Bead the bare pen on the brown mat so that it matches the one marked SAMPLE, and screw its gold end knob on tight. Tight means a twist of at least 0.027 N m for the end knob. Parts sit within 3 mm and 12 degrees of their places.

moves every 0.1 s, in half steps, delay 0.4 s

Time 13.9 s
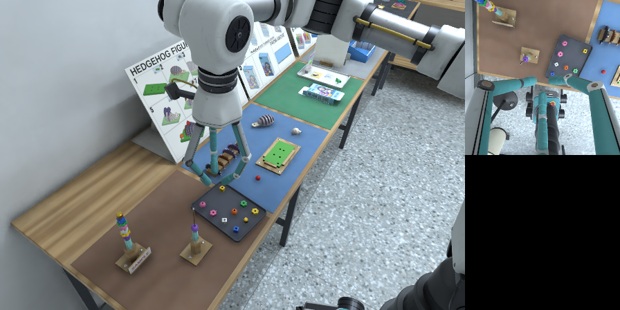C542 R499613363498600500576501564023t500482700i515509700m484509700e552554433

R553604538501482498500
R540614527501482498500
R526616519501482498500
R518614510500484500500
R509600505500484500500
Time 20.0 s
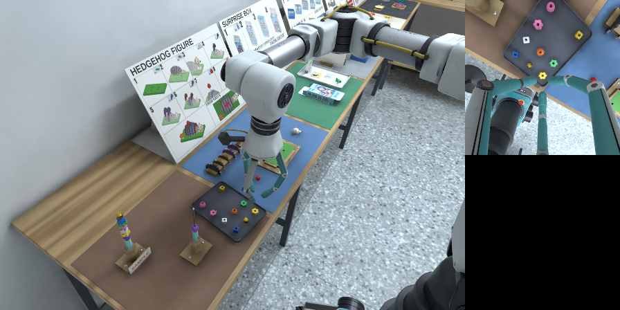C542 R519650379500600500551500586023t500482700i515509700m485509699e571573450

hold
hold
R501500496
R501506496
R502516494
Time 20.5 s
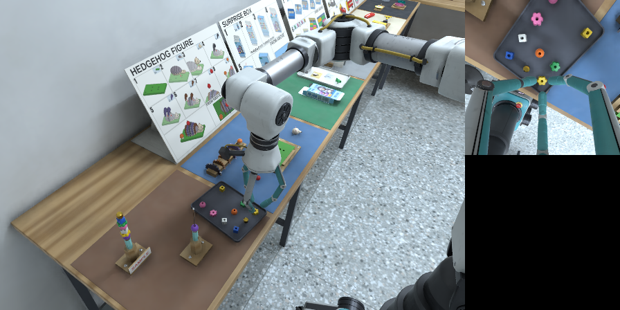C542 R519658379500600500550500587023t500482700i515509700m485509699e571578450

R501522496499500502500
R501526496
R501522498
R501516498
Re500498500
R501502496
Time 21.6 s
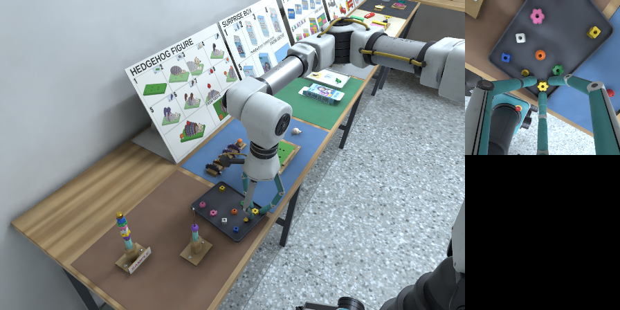C542 R519664379499600500550501587023t500482700i515510700m485509699e572581450

R501500498t500505500m503498500
Rt500505500i496497500m504498500
Rt500505500i496497500m504498500
Rt500501500i500499500m500500501
Rt500503499i497498499m503498499
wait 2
R501496498
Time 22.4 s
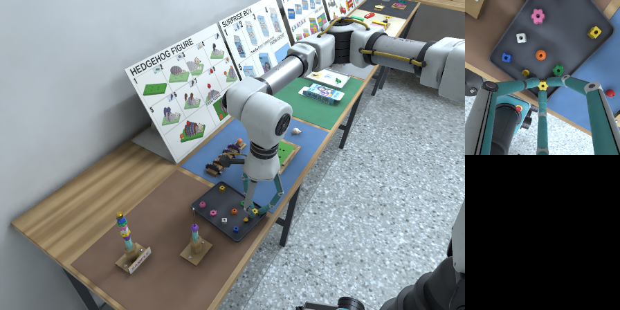C542 R519664378499600499550501587013t500488700i512507700m489507700e572580450

R501488498
R501472498
R501452498
R501432496
R499416496
R494396492
R488382486
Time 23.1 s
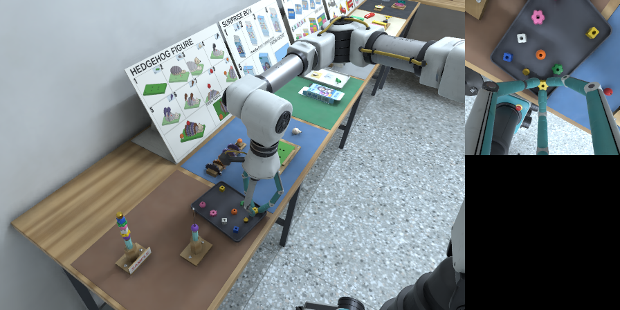C542 R519661379499600500550501587013t500488700i511507700m489507700e572580450

R476374476
R464378468
R449390455
R434404443
R419426430e424454428
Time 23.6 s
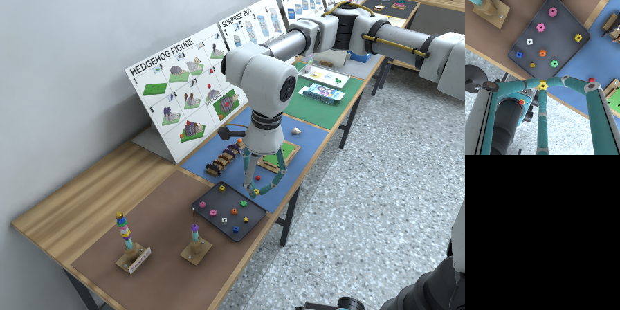C542 R517638377499600499550501587013t500488700i511507700m489507700e569569449

R411444423
R409466423
R414480427
R426492437
R437500447
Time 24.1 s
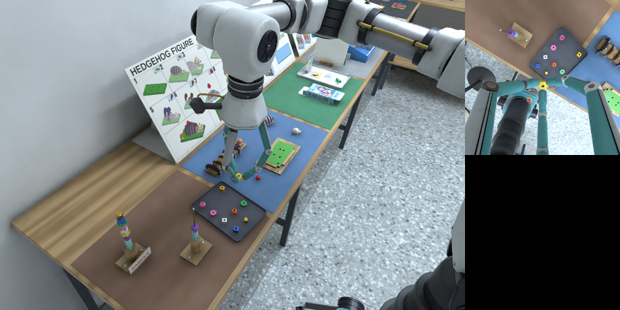C542 R504620367500600500550501587013t500488700i511507700m489507700e558560440

R454504460
R467504471
R482502484
hold
R499498496
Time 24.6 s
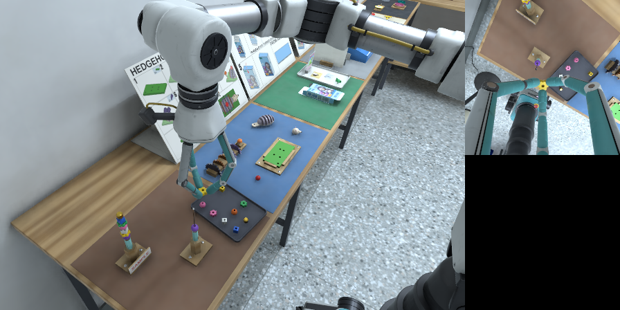C542 R487617353500600500550500587013t500488700i511507700m489507700e544556423

hold
hold
R501510496
R503520499
R503530499
R501530498
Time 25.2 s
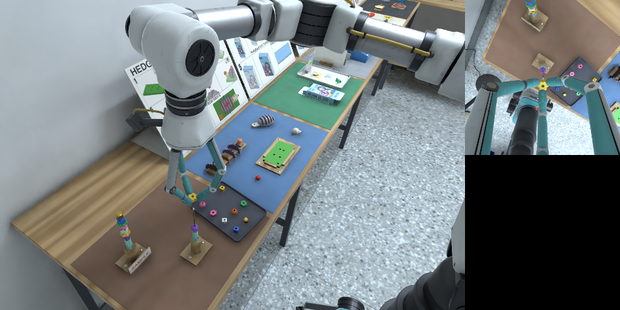C542 R484618350499600500550501587013t500488700i511507700m489507700e541556418

R501526496
R501522496
R501520498i496499499
R501520498
R501526498
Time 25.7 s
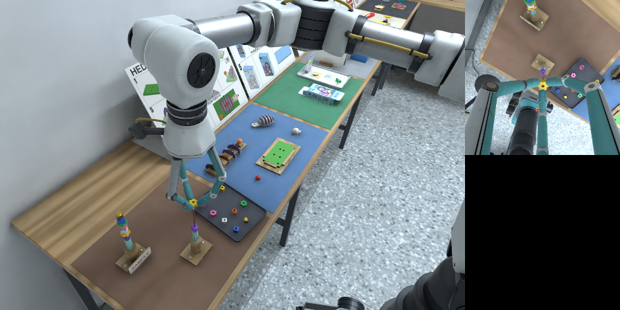C542 R484623350499600500550501587013t500488700i511507700m489507700e541559419

R501532498
R501542498
R501548498
R501548496t500502499i497497499
R501540496
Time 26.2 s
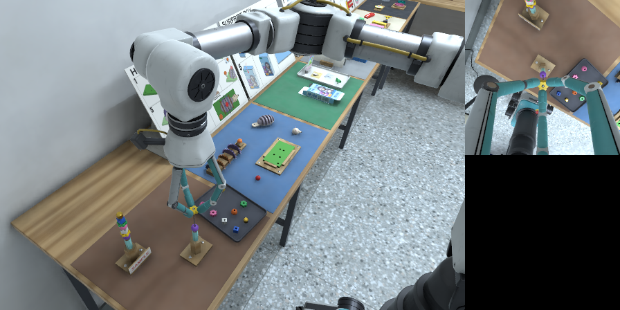C542 R484629350499600500550501587013t500488700i511508700m489507700e541562419

R501528496
R503518499
hold
R501502498
hold
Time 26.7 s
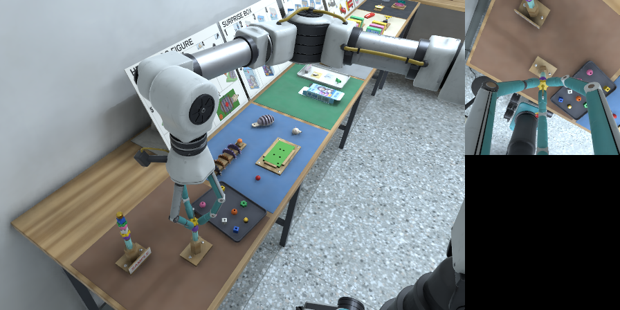C542 R484638350499600500550501587013t500488700i511507700m489507700e541566419

hold
Rt500501499i498499499m502499499
Rt500501500i500500501m500500501
Rt500499500i501501500m499501500
Rt500498500i502501500m498501500
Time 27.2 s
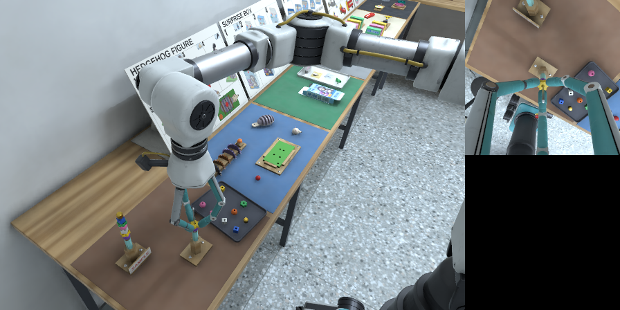C542 R484640350499600500550501587013t500488699i511507700m489507700e541568419

Rt500497500m498501499
Rt500496500i503502500m497502500
Rt500496500
Ri502501500
Rt500499500
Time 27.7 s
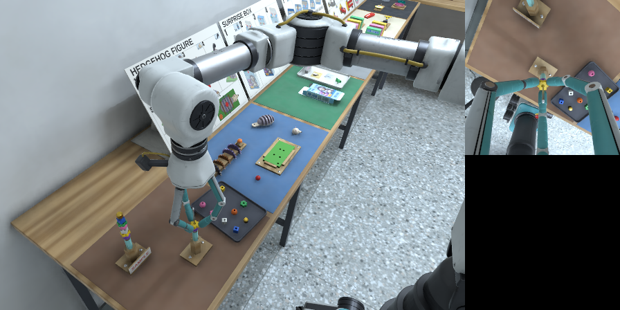C542 R484640350499600500550501587016t500486699i513508700m487508700e541568419

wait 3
R501494498
R501486498
R501472498500498500500
R503454497500494500500
R503432497500488500500
R503410497503484499500
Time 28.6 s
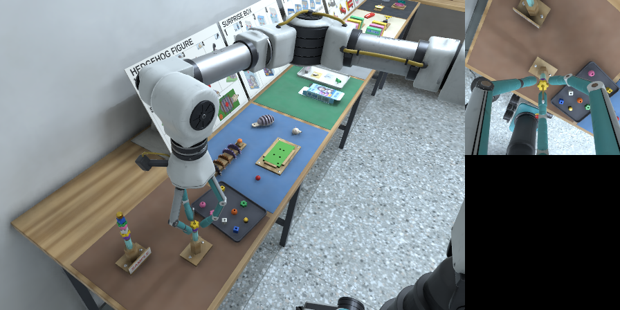C542 R484640350499600500550501587023t500482699i516510700m485509700e541568419

R510396507503480499500
R524390524503480499500
R542416551500478500500
R559462573500478500500
R563522579500478500500
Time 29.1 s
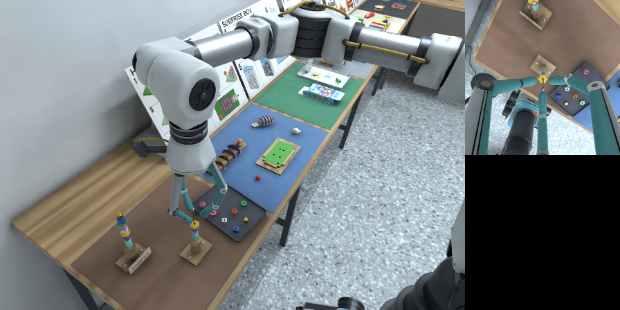C542 R484629351499600500545501589023t500482699i516509700m485509700e541562419

R556570568501478498500
R543604549501478498500
R530620532501478498500
R519626521501480498500
R513624512501480498500
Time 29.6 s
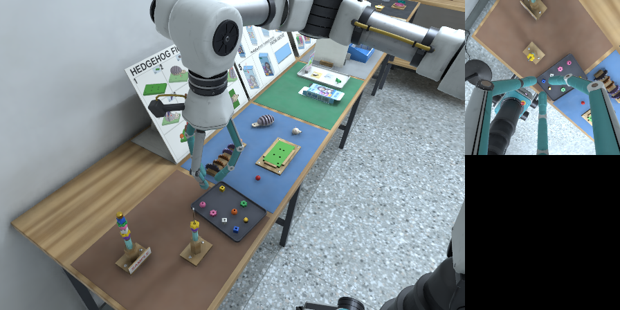C542 R493616362499600500530500595023t500482699i516509700m485509700e549556430

R508614507500480500500
R506600502500478500500
R503576499500480500500
R501556498502482501500
R501534498
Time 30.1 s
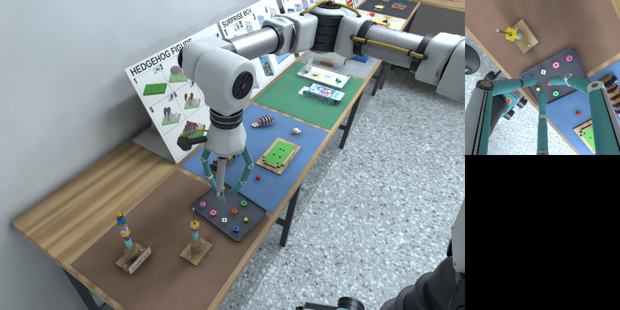C542 R499640370500600500514500599024t500482699i516509700m485509700e556569438

hold
R501504498500498500500
hold
R501498496
hold
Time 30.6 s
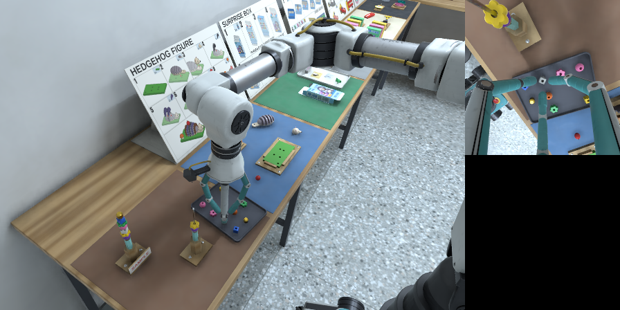C542 R500658370500600501500499600024t500482699i516509700m485509700e557578438

hold
R501506498499500502500
R501516498
R503524499
R503524497
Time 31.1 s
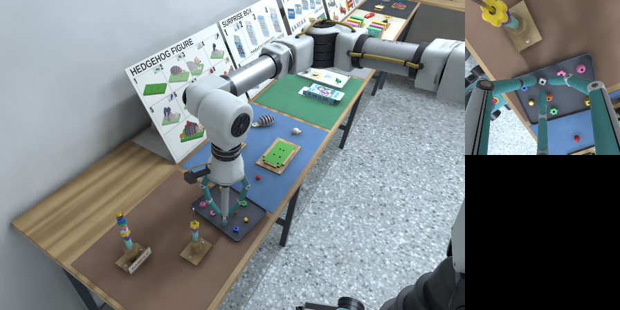C542 R500658370500600500500500600024t500482699i516509700m485509700e557578438

R501520496
R501516496
R501510498
R501504498
hold
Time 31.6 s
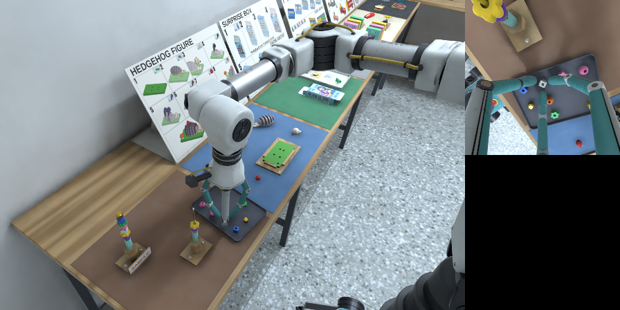C542 R500661370500600500500500600024t500482699i516509700m485509700e557580438

hold
Rt500505500i495497500m504497500
hold
Rt500505500i495497500m505497500
Rt500505500i495497500m504498500
Rt500505500m504498500
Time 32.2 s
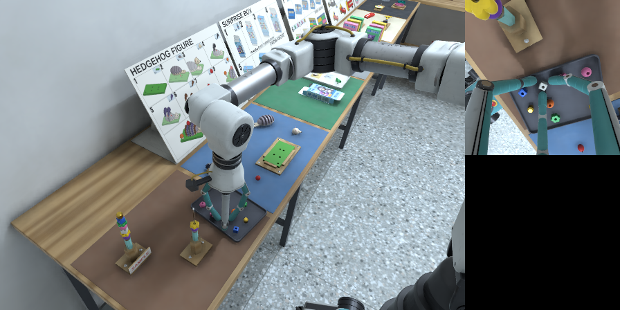C542 R500664370500600500500500600023t500482699i515509700m485509700e557581438

Rt500501500i499499500m501500500
Rt500502499i496497498m504498498
hold
R501498498
R501492496i496498499
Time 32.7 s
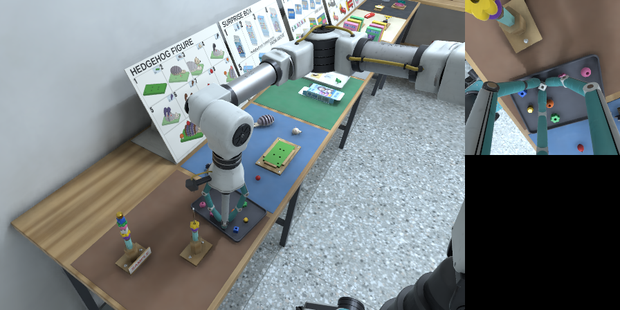C542 R500663370499600500500500600011t500489700i510506700m489506700e557581438

R501480498
R501464496
R501446498
R501430496
R499412496e496452505
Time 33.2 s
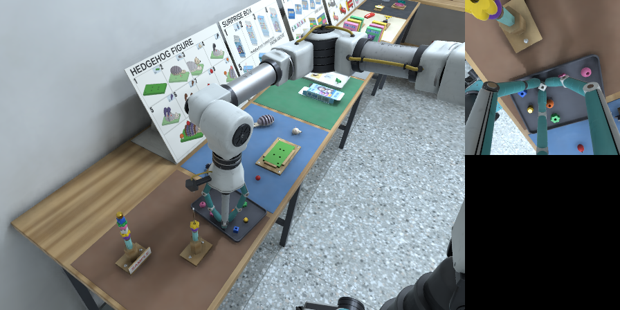C542 R500663370500600500500500600011t500489699i510506700m489506699e557581438

R498394493
R495382490
R491378482
R483382474
R472386462
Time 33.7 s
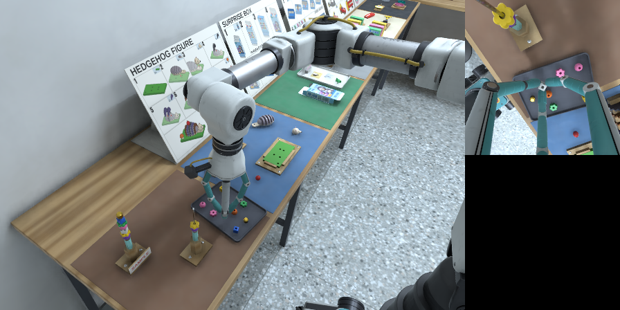C542 R500650370499600500500500600011t500489699i510506700m489506699e556572439

R462402448
R453424437
R450452432
R453476437
R460492447
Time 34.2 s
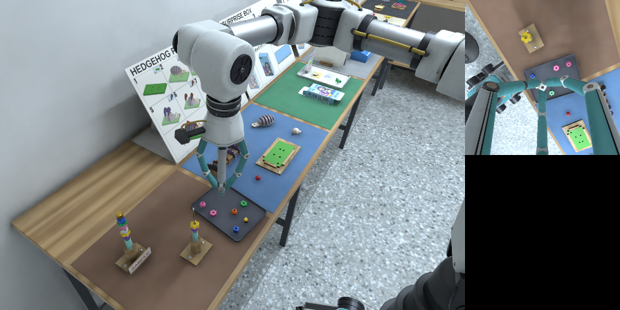C542 R497627366499600500500500600011t500489699i510506700m489506699e553562435

R470502461
R481504475
hold
R498500493
hold
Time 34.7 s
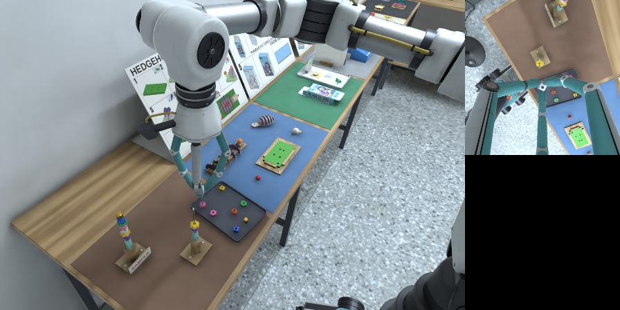C542 R486617353500600500500500600011t500489699i510506700m489506699e542556420

hold
R501510496
R499520496i495499498m504499499
R499530496
R499530496
